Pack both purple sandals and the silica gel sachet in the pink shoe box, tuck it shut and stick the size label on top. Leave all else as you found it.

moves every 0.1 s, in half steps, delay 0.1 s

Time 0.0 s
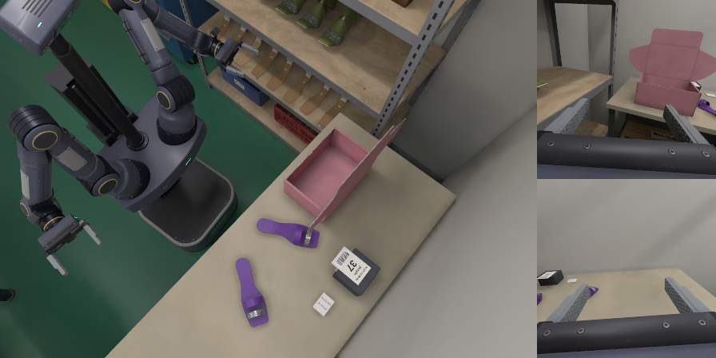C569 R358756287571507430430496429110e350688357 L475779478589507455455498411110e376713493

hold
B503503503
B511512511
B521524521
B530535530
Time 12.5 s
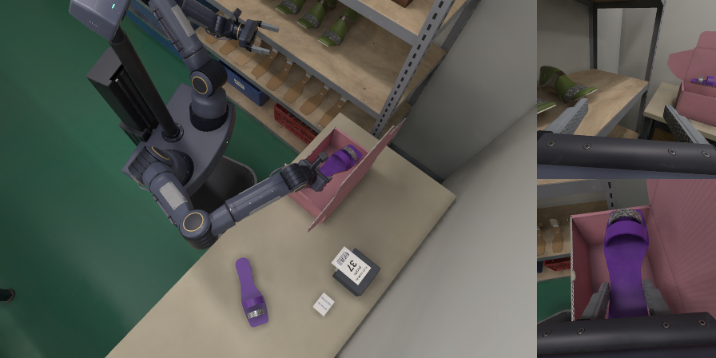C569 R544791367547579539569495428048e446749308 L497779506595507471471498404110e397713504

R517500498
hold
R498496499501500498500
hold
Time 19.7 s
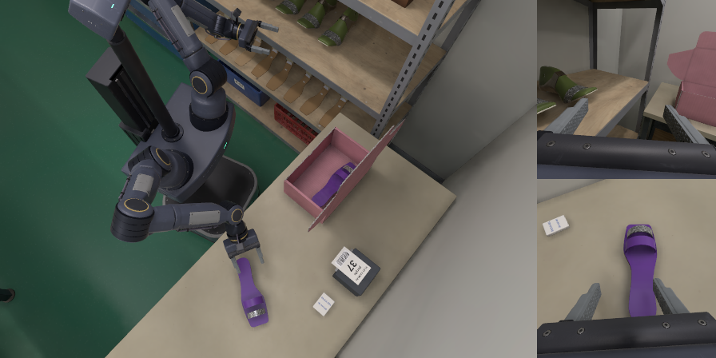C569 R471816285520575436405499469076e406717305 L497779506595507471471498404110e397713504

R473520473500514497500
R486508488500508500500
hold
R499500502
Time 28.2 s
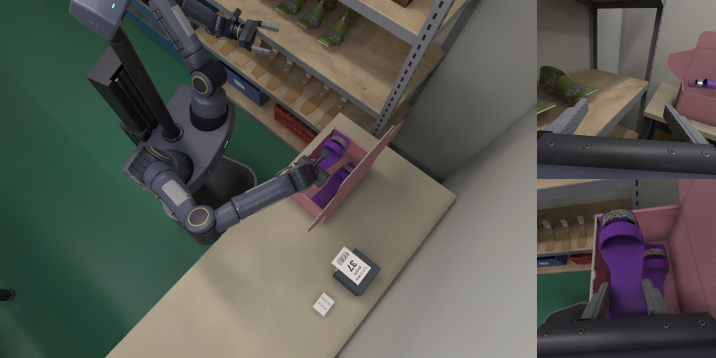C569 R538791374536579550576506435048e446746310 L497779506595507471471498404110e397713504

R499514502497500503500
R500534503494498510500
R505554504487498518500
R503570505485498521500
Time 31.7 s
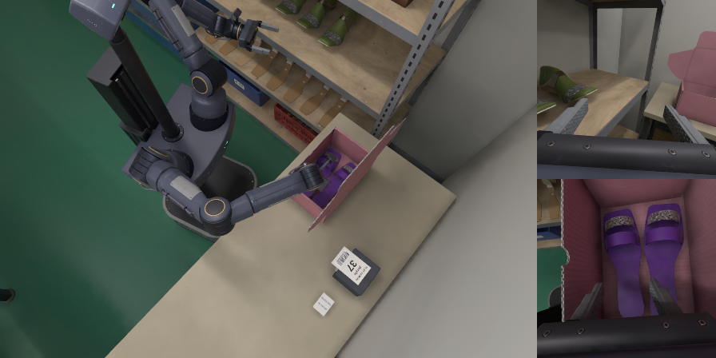C569 R535806371518591537575512435065e454748317 L497779506595507471471498404110e397713504

R467406459500512497500
R463432451499522494500
R465456445499532492500
R468478442498536490500
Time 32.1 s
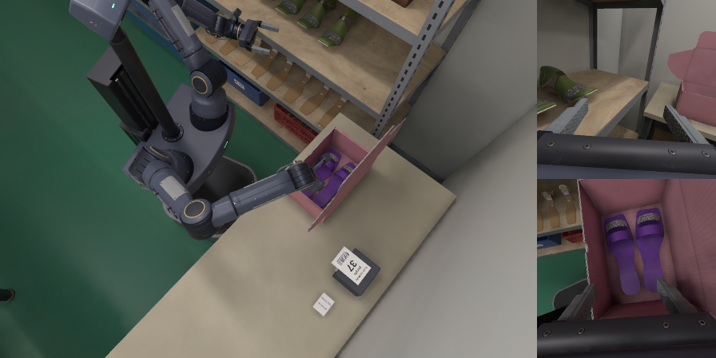C569 R529791361527590533565508424087e441736310 L497779506595507471471498404110e397713504

R467490436498536490500
R468502429498536490500
R466510419498538490500
R464516412498536490500
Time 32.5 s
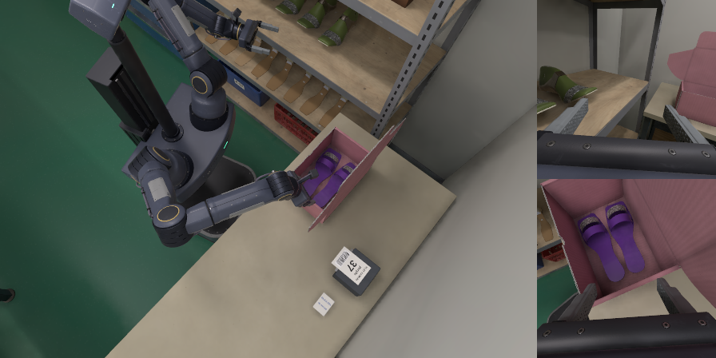C569 R521791344543588520538502408087e425728304 L497779506595507471471498404110e397713504

R464522410498536490500
R463528404498536490500
R467530402498536490500
R474534397498536490500
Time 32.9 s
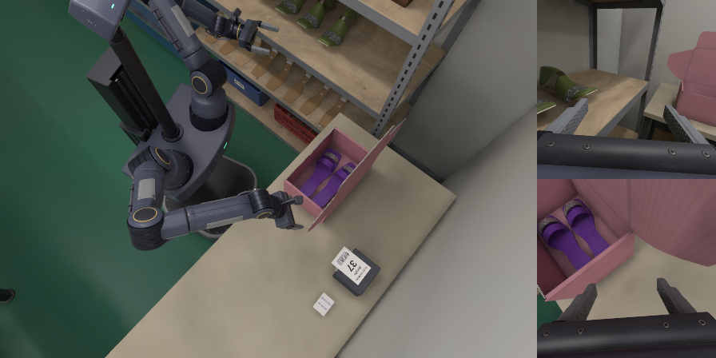C569 R514797323553585505512498401087e412723302 L497779506595507471471498404110e397713504

R483534402498536490500
R494534401498536490500
R506534403498536490500
R518534403496536489500
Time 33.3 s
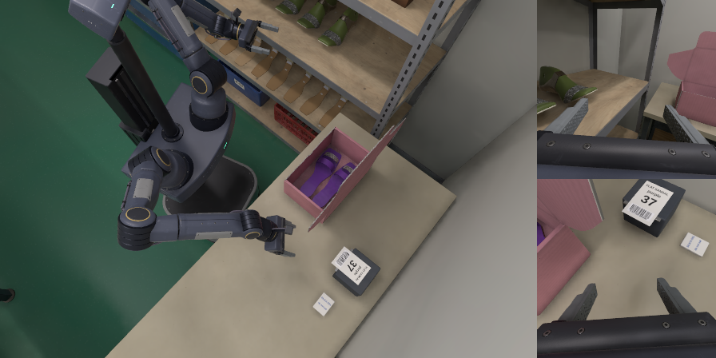C569 R513804304558581491488497401087e409722302 L497779506595507471471498404110e397713504

R530534405496536489500
R540532408498536490500
R550532406498538490500
R559532408495536491500
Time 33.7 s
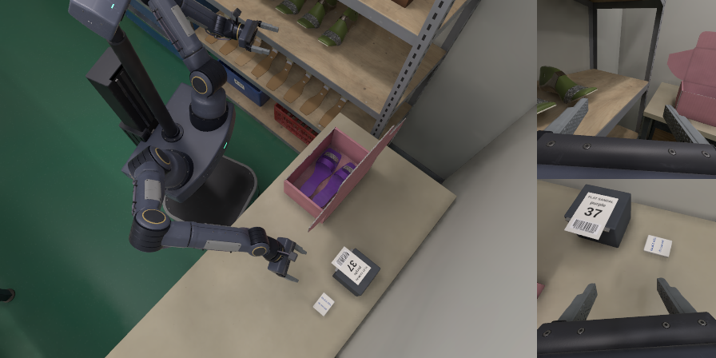C569 R521812283559577474462498408087e419728302 L497779506595507471471498404110e397713504

R562532411495536491500
R559530417498534490500
R553526424498532490500
R539518444496524492500
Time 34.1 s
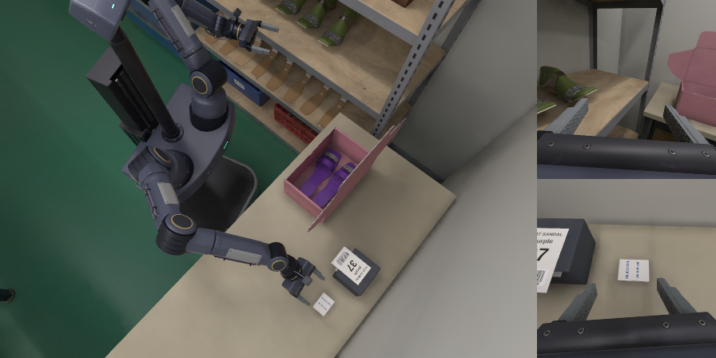C569 R535820263555572457438500421087e433740302 L497779506595507471471498404110e397713504

R524510465497514495500
R511504483498508499500
hold
hold
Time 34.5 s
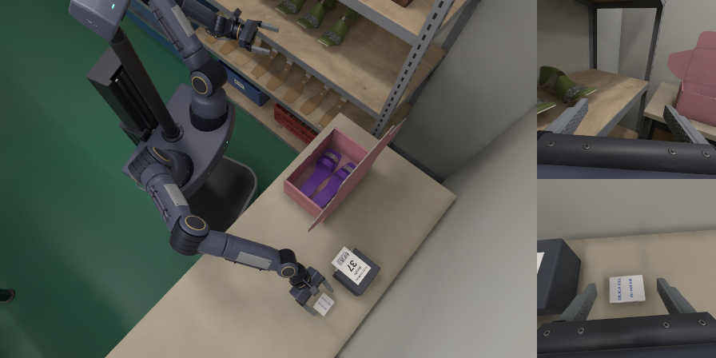C569 R537821260553571453434500425087e437745303 L497779506595507471471498404110e397713504

hold
hold
R501506498500500500497
R504518495
R508532494
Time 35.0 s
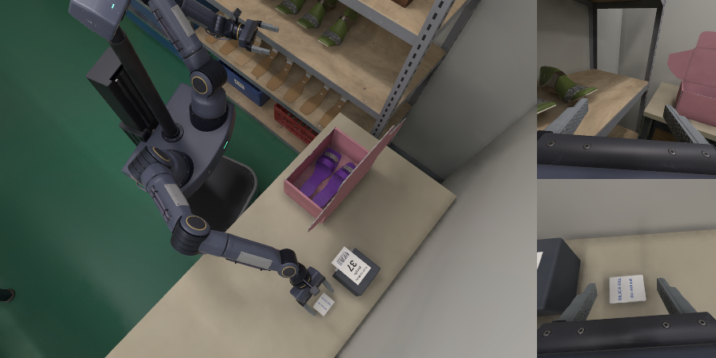C569 R538824259553571453434499425087e438746303 L497779506595507471471498404110e397713504

R509540492
R509534492
R505522494
R500510497
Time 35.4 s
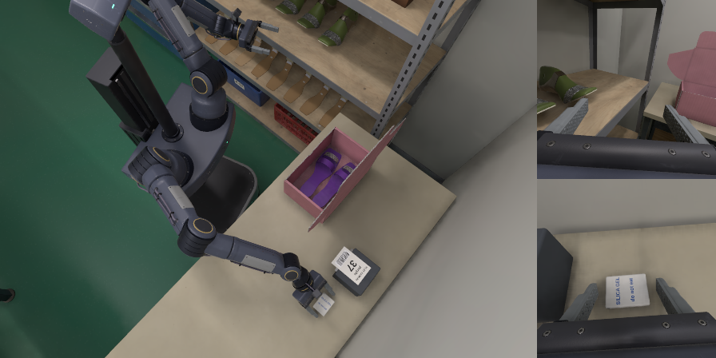C569 R540830258553571454434500425084e441753303 L497779506595507471471498404110e397713504

R498502499
hold
R499498502498500499472
hold
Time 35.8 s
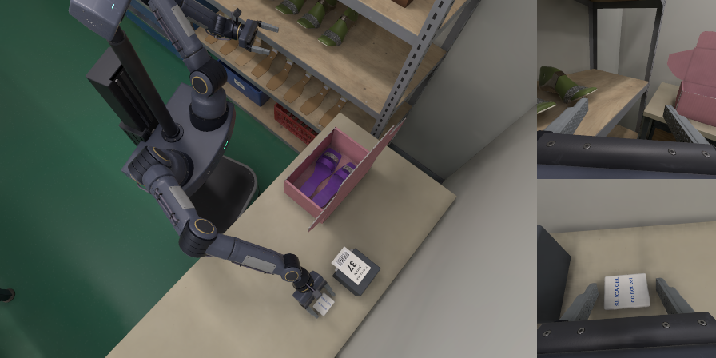C569 R540831258553571453434499425084e441753303 L497779506595507471471498404110e397713504

hold
hold
hold
hold
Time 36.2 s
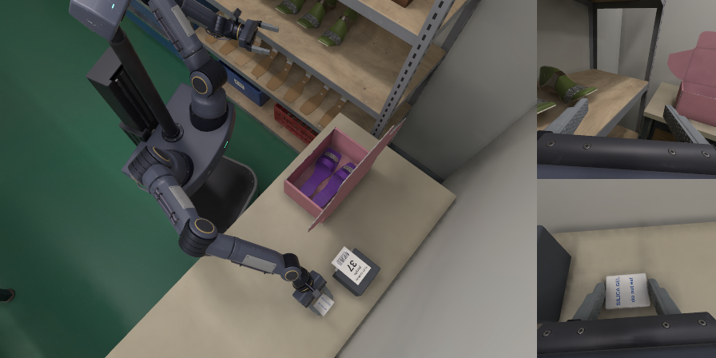C569 R540831258553570453434499425060e441753303 L497779506595507471471498404110e397713504

hold
hold
R498484499 L508498491502502501500
R497468503 L520498480503504505500
R487452515502498501500 L539496460506508508500
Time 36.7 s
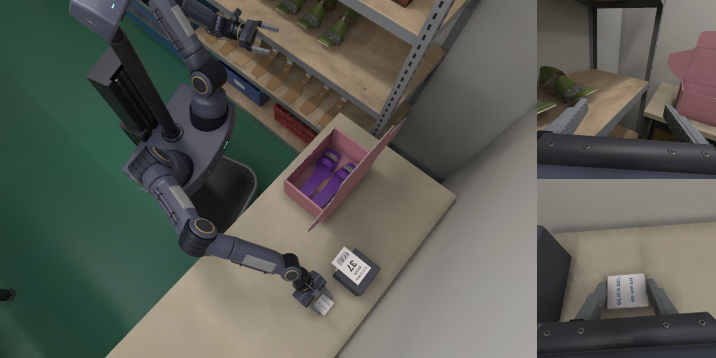C569 R540828258553570453434499425058e440751303 L499779504595509470470499405110e398712504

R475442533502496501500 L554494441509510511500
R457444558503494503500 L566494430511512515500
R445454579503494505500 L571494424513514516500
R440460588503494505500 L574494424513514516500
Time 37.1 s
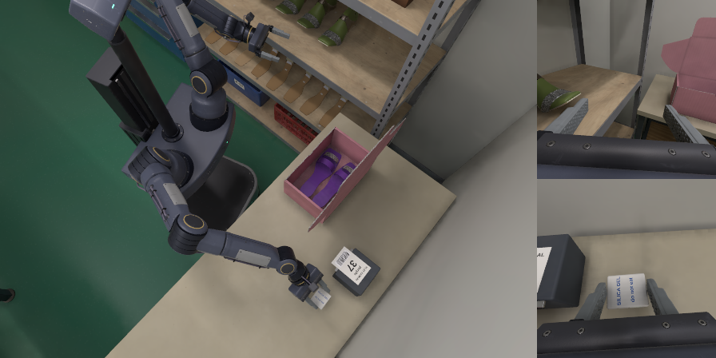C569 R533818267554572456437500423058e433736304 L511778492591519463462503407110e410706504

R439462592503492505500 L575492422513514516500
R443462590503492505500 L571492424511514515500
R447460594503494503500 L573492423511514515500
R456458596503496503500 L573492425513514516500
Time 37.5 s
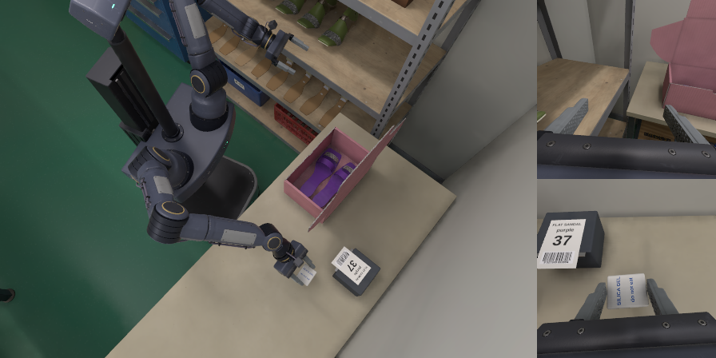C569 R521809286554574460441499419058e423721309 L528777475584533456452506413110e428699499

R466458600502496504500 L573492425513514516500
R477456603502496504500 L574490424513514516500
R488456605 L574490424511514515500
R501458602502498501500 L572490427511514515500
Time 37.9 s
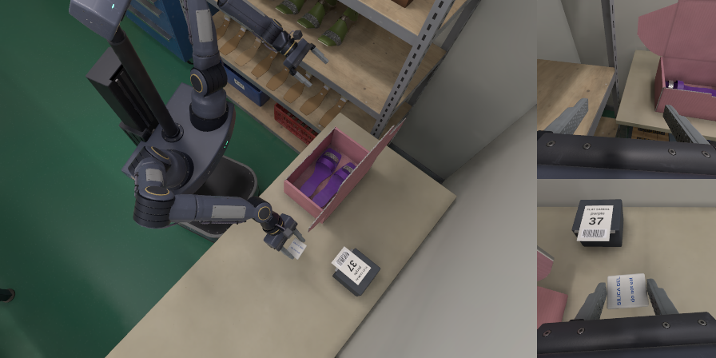C569 R515800307553576462443499418058e420712317 L544775458574547452442507419110e446693486

R512460604 L573492425513514516500
R523464603502498501500 L572492427511514515500
R532470602503498503500 L572490427511514515500e575506398
R540478601503496503500 L572490427513514513500e573514391
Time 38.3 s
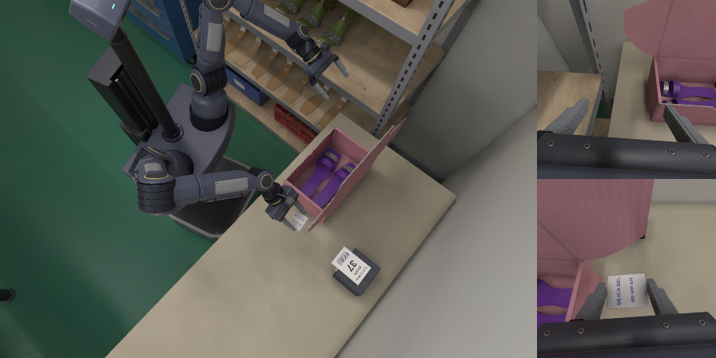C569 R519792330553576463444499417058e426709324 L560774442562560449433506426110e462693467

R549488601502494504500 L571488424514514514500
R558498596502492504500 L572490427513514516500
R563506589505492504500 L572490427511514515500
R564510582505492504500 L572492427511514515500
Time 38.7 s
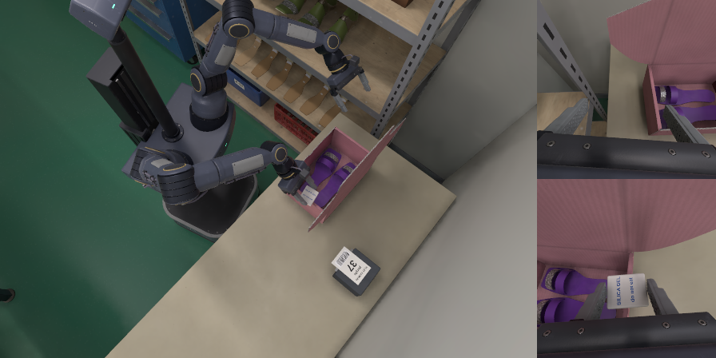C569 R531791350552579467448499415058e441714332 L576772426548571449424505435110e478700446

R558510574503492503500 L570490426511514515500
R543506554502494501500 L566490430510512513500
R524504533502496501500 L559490439509512511500
R510500516 L541492454506510508500
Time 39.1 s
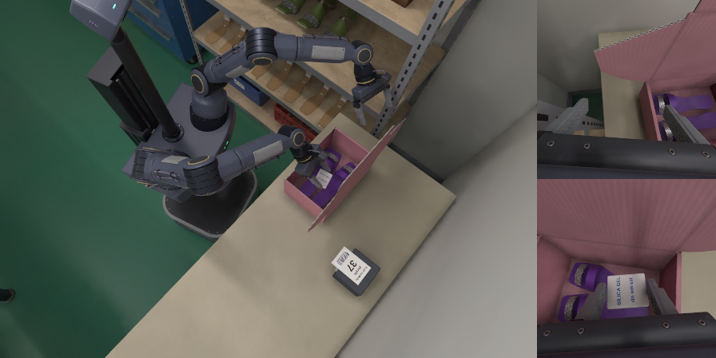C569 R543793365551581472452500412058e451720339 L592771409533581452417501444110e494716435

L524494471505506504500
L510494488
L501494496
L498494499498500499500
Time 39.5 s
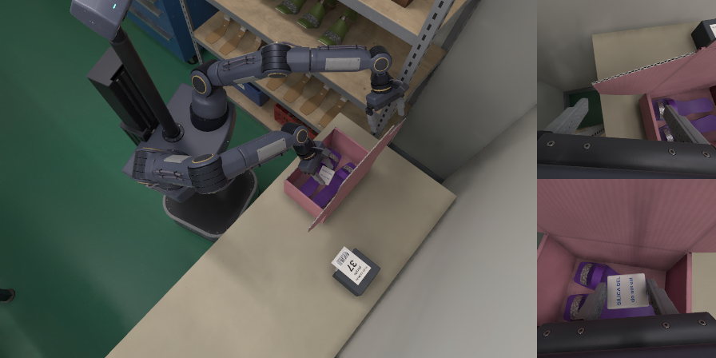C569 R543793366552581472453500412058e451721339 L596771406530583453416500446110e499722435

hold
hold
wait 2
L496496499
L493496499
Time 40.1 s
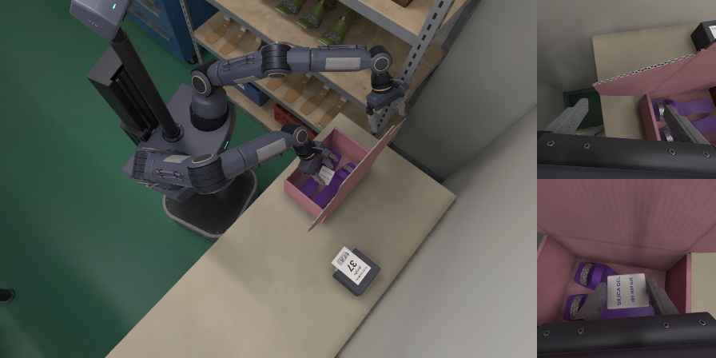C569 R543793366552581472453500412058e451721339 L596770406530583453416500446110e499722435

hold
hold
L497498500
hold
R498504499
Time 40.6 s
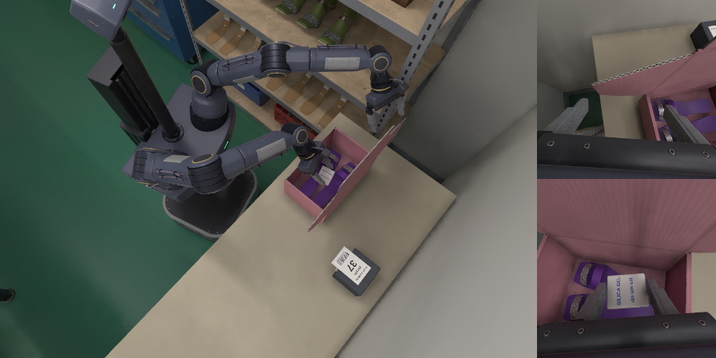C569 R543793366552581472453500412058e451721339 L596770406530583453416500446110e499722435

R500518497500500503500
R502540494504500508500
R506568492507500514500
R508584491507500514500
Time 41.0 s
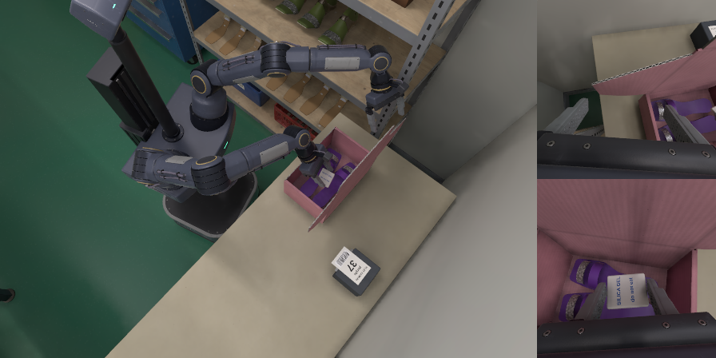C569 R544802365547584474453499412058e455726339 L596770406530583453416500446110e499722435

R506584490507500511500
R504570493505500507500
R502564494503500505500
R501552496
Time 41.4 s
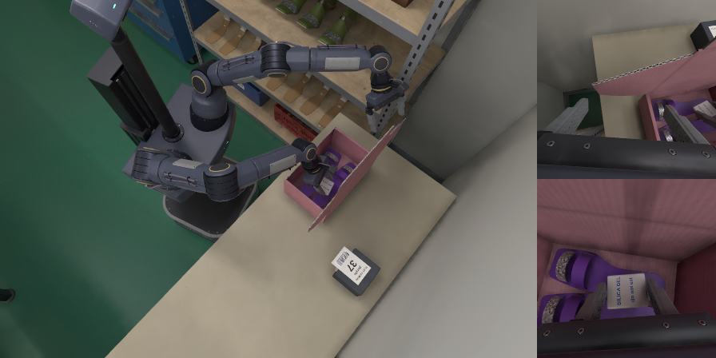C569 R546818363541588477453499412058e461735338 L596770406530583453416500446110e499722435

R501540496
R500526497501500498521
R498512499
R497502500
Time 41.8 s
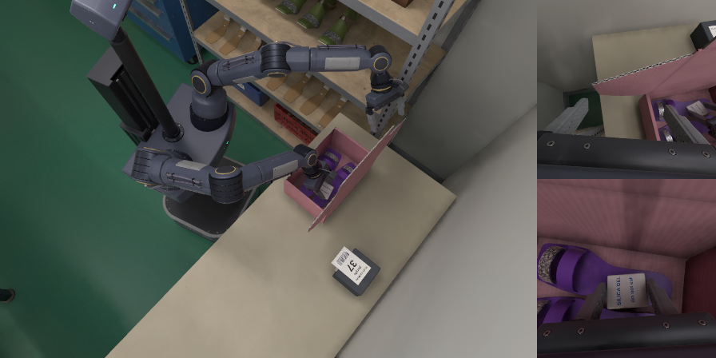C569 R547825362541588478453500412059e462738338 L596770406530583453416500446110e499722435

hold
hold
hold
hold
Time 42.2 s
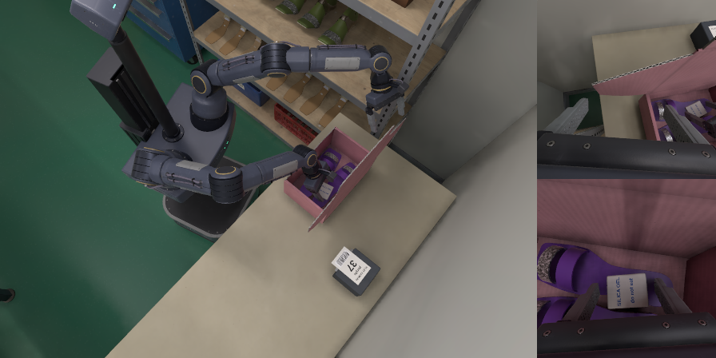C569 R547825362541588478453500412079e462738338 L596770406530583453416500446110e499722435

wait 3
R497484500
R496468502
R492442506
R486420507
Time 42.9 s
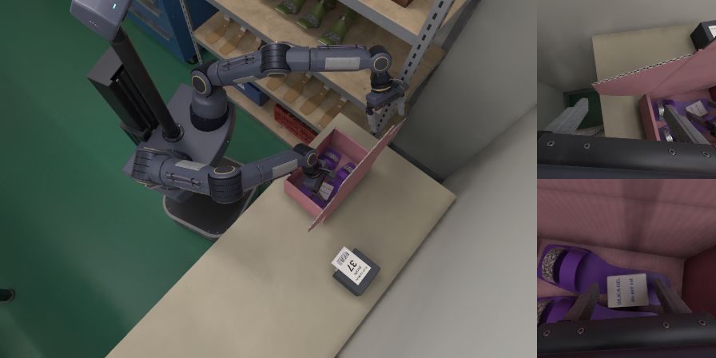C569 R546821363541588478453500412079e460735338 L596770406530583453416500446110e499722435

R473404511e470454493
R460402513e464450490
R448408509e456448490
R442408501498500499531e448444485
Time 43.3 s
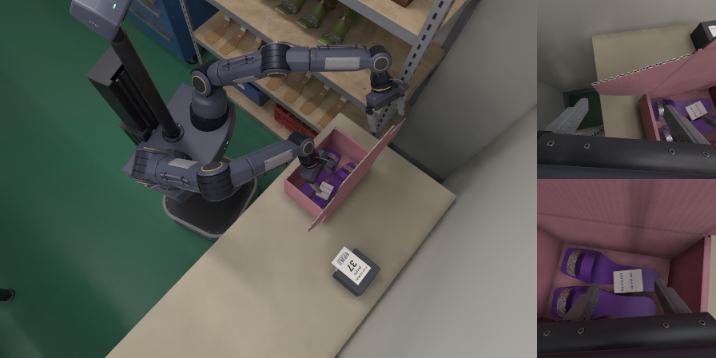C569 R540801365542588478453500412079e452723336 L596770406530583453416500446110e499722435

R447416474497498497500
R457422446498498496500
R467434421497498495500
R474444410495498491500
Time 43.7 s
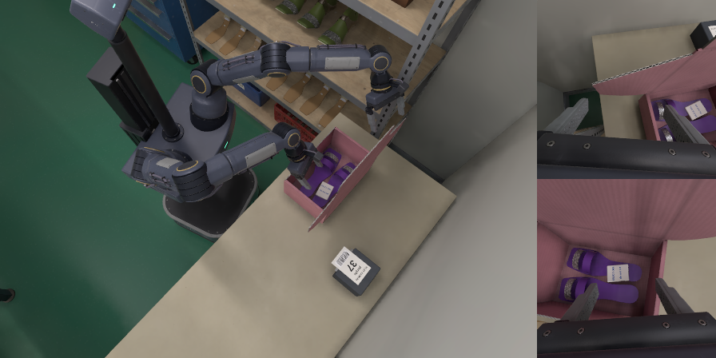C569 R530783358544587477454500411098e438713329 L596770406530583453416500446110e499722435

R474452403495498488500
R476458401493496486500
R477464405493496486500
R481470414493498486500
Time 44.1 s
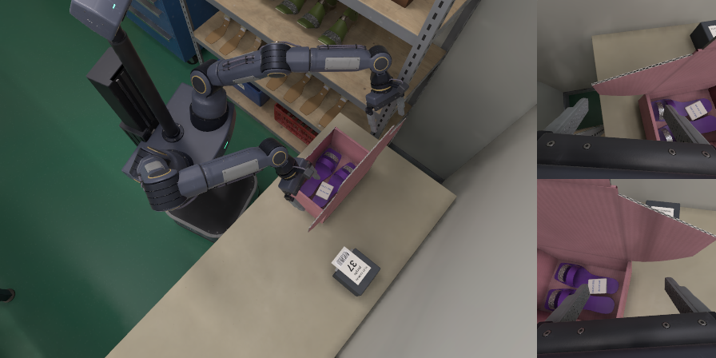C569 R525774338553581474456500410110e422708322 L596770405530583453416500446110e499722435

R486478436495498491500
R490486463497498495500
R494492482
R497496497498500499500
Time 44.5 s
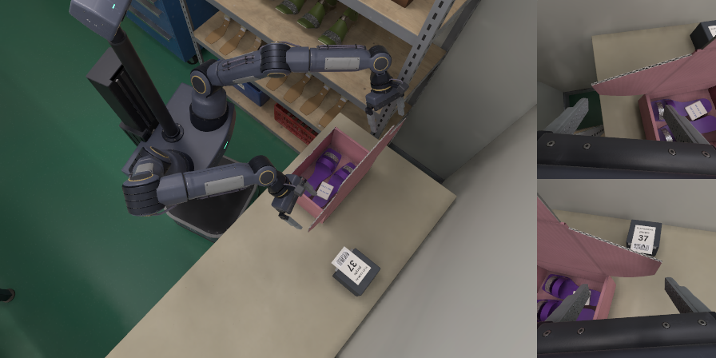C569 R523770325558577473458500409110e415707320 L596770405530583453416500446110e499722435

R499498502
hold
hold
hold
R509498495 L503498490
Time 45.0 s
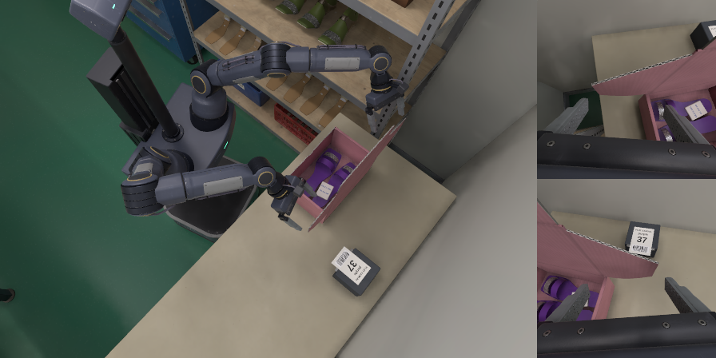C569 R523769325558577472457500410110e415707320 L596770405530583453416500446110e499722435

R523498491 L511498478
R540500484 L521500463
R547500482 L523500457
R532498493 L509500468
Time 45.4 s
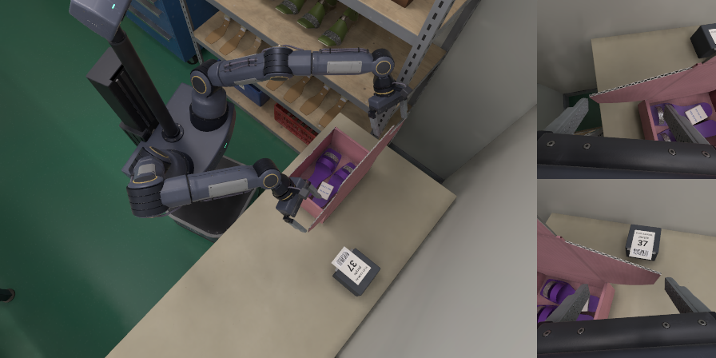C569 R530770322558577472457500409110e421710319 L600770398530583453416500446110e504730434

R512498507 L492498485
R489496525 L472494505
R476498535 L459494518e463454485
R473496545501502498500 L452494517500498500500
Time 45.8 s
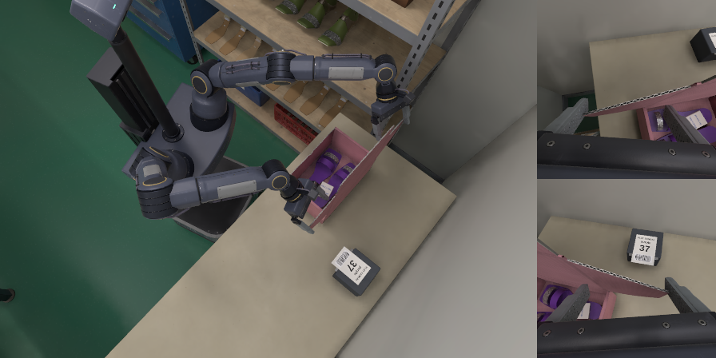C569 R531770324557577472457499410110e422710320 L597770398531583453416500445110e500724432

R476496548501504498500 L450496513500496500500
R482498550501510498500 L450496510500492500500
R486500548501518498490 L450496507500486500490
R489500548501522498500 L452498504498484499500
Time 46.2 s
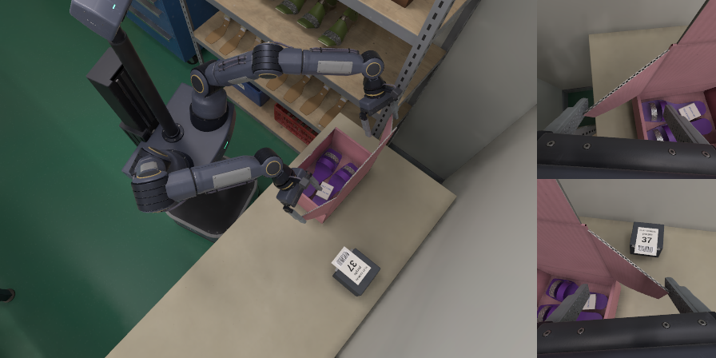C569 R526769334555576467449499414110e422707325 L587770402534583456420500440110e488713429

R490500546498522499460 L451500506498482499460
R488502545498518499460 L451500506498484499460
R487502547500516497460 L449500505498486499460
R489502548500514497460 L451502503498486499460
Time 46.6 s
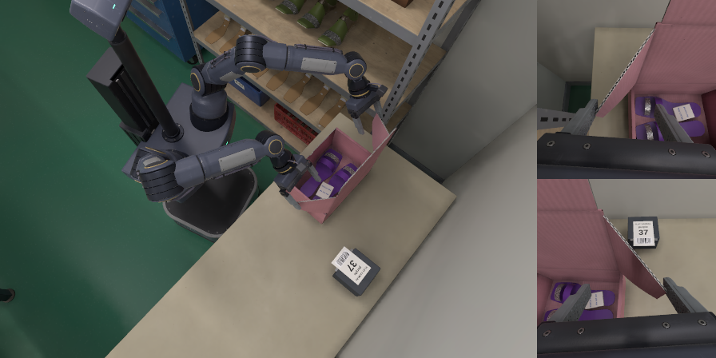C569 R524770344551575458437499422083e428706331 L577770403540582459428500430060e477705429

R496502546500512497460 L453502500498488499460
R504502539498508499460 L464502496498492499460
R508502530498504499460 L475502495500496500468
R506500518 L487500497
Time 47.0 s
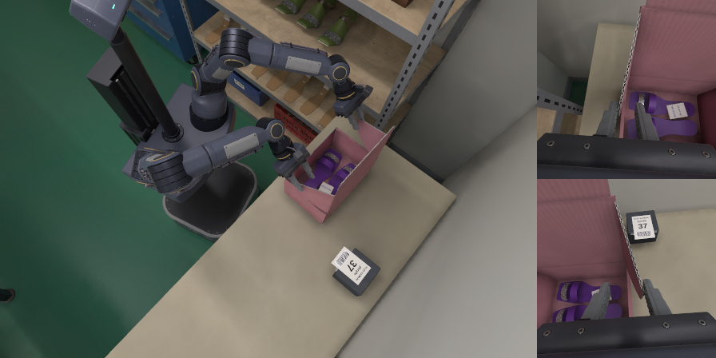C569 R524770352549575454432499426026e433706336 L570771403544581461433500426003e469701429

L493498499500500500500
R496502505498500496500 L493502502497500497500
R494508510497504495500 L487508503492498494500
R490518518492506491500 L481516505486494486500
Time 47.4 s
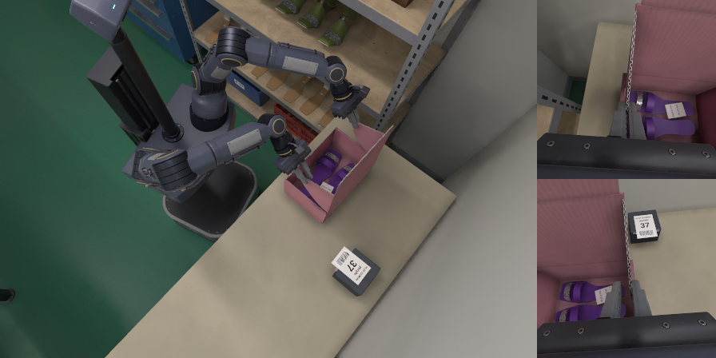C569 R524771353550573453432500427015e434706337 L569771403545580460433500426002e467699431

R486526523490508487500e520506517 L477524509481492482500e485476550
R481530523489506485500 L474528512480494480500
R482532521489504485500 L477532512480496480500
R484530516490502487500 L478530513483500483500e526498584
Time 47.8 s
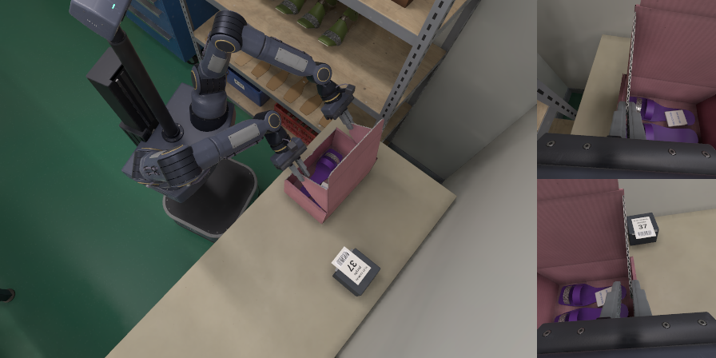C569 R522777357554565446428501430015e438707341 L564777405558566452437499422002e467694447

R487528513492500488500 L481530513486502486500e524506552
R488526508492500491500 L482528509487502487500e521510515
R488528508491500489500 L485532508487502487500e525512489
R485536508487498487500 L487538510484504482500e538520467
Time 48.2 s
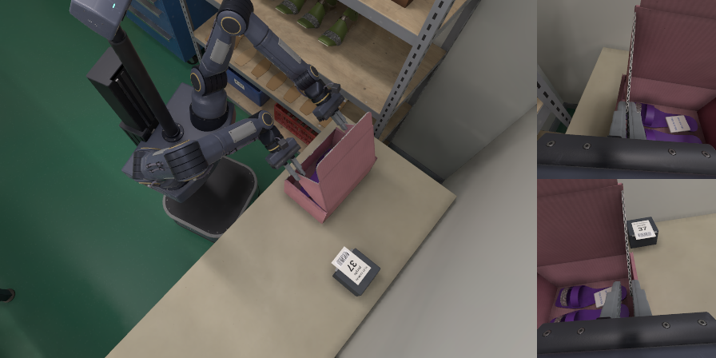C569 R519783360558556441428502431015e442709345 L561783407566552445438497422002e471696453

R484542507485496487500 L490544512482506477500
R482544506485494487500 L491544514482506475500
R486536504486494488500 L495540512485506477500
R490526502489494491500 L496528507491504482500
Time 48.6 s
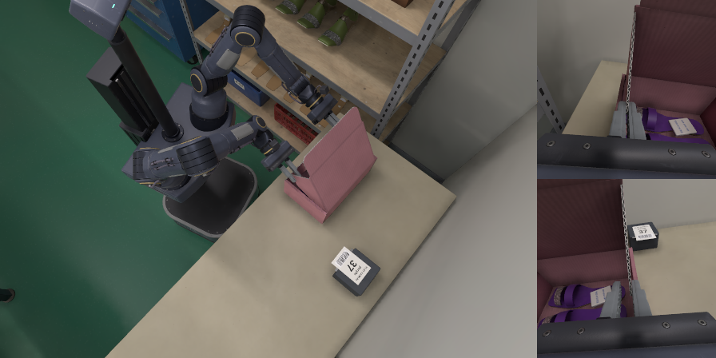C569 R516793362566542438431501428015e448713350 L560792411572529437434498425002e484704445

R492516501494496495500 L496518505495504491500
R494506501 L496508502498502496500
hold
hold
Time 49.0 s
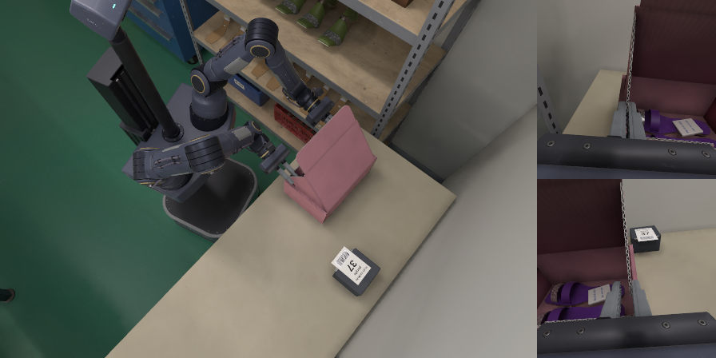C569 R515795362568539438432501427015e450715351 L560794411572524435433499425002e488708443

R488494508
R477486518499500502500 L497500500
R459472536 L499500502
R446460549497496503540
